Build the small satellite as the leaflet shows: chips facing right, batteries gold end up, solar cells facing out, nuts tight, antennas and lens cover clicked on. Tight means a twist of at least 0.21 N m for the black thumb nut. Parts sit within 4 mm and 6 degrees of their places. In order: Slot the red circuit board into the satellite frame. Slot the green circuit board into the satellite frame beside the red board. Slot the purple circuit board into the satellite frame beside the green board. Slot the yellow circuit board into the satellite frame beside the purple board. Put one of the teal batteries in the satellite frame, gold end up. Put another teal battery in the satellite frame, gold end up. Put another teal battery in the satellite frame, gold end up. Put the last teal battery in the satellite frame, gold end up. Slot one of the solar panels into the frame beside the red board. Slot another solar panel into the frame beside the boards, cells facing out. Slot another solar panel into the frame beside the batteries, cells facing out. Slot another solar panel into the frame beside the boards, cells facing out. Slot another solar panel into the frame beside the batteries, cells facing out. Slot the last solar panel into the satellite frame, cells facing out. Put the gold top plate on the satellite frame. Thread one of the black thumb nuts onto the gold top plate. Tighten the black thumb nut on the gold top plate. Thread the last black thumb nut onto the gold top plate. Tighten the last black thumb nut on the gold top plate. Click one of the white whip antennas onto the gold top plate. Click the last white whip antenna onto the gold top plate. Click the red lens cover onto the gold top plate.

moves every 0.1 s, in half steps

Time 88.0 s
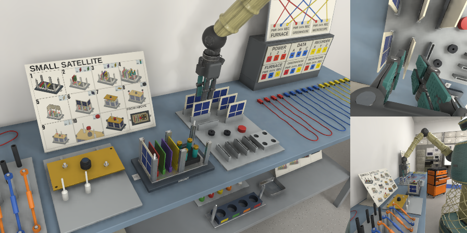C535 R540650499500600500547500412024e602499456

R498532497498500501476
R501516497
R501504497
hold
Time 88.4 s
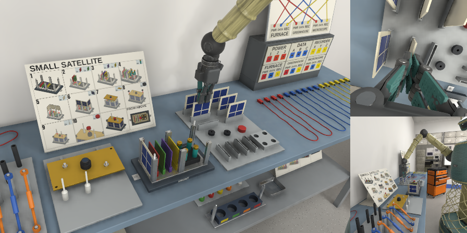C535 R540655499500600500547500412002e601501457

hold
hold
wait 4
R500496500
R500478500
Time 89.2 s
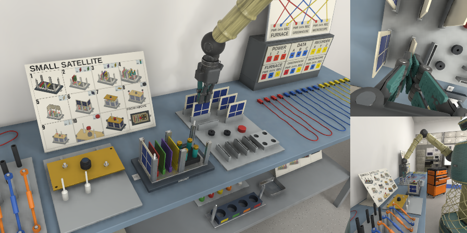C535 R540654499500600500547500412002e601501457

R500458500e519476493
R501440497e527468487
R499428498e530462481
R499412498499498498500e536454475
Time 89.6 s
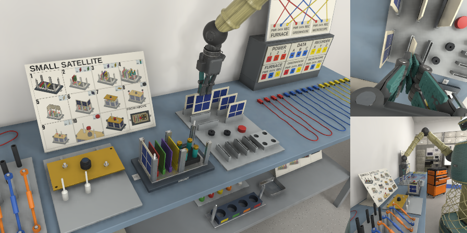C535 R540642499499600500547500412002e607494454

R497400495499494498500e541450472
R488406481500474500500e543458478
R476422466502452499500e539470487
R468452454502438499500
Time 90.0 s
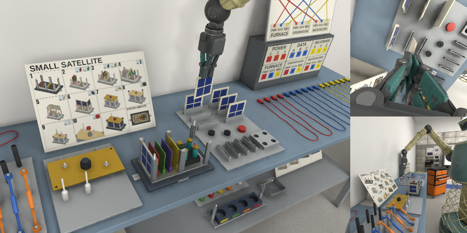C535 R538622495500600500563500423002e616485449

R463480450500430500500
R463496450497428499500
R463498450499428498500e506516525
R465500449500428500500
